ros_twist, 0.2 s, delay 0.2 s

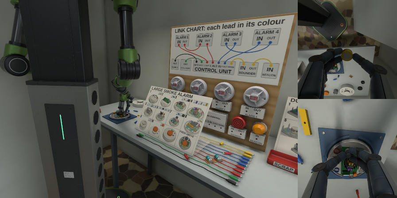R 352 -154 50, -7 3 -100, -86 50 7, 6, tips 0 -12 145, 12 11 147, -12 12 146. L 308 134 222, -2 -2 -100, 77 64 -3, 23, tips 0 21 145, 12 -20 147, -12 -19 147. Base. Camera -780 -391 474, 96 5 -27, 5 -100 1

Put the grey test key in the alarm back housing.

right_twist: {linear: {x: -0.002, y: 0.000, z: 0.018}, angular: {x: 0.00, y: 0.00, z: 0.00}}
right_gripper: {position: 0.013}
right_thumb: {thumb_x: 0.000, thumb_y: 0.000, thumb_z: 0.000}
right_index: {index_x: 0.000, index_y: 0.005, index_z: 0.000}
right_middle: {middle_x: 0.000, middle_y: 0.000, middle_z: 0.000}
left_twist: {linear: {x: 0.000, y: 0.000, z: 0.000}, angular: {x: 0.00, y: 0.00, z: 0.00}}
left_gripper: {position: 0.008}
left_thumb: {thumb_x: 0.000, thumb_y: 0.000, thumb_z: 0.000}
left_index: {index_x: 0.000, index_y: 0.000, index_z: 0.000}
left_middle: {middle_x: 0.000, middle_y: 0.000, middle_z: 0.000}
cmd_vel: {linear: {x: 0.000, y: 0.000}, angular: {z: 0.00}}
